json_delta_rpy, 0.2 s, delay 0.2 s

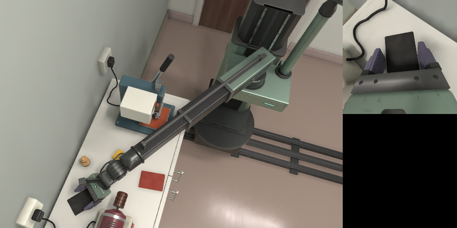R 880 -560 22, 64 -54 -55, -65 -76 0, 73. Base. Camera 1088 -268 1269, -48 -5 -87, -27 96 10

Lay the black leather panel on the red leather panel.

{"arm": {"position": {"x": -0.4, "y": 0.1, "z": 7.3}, "grip": 0.72}}
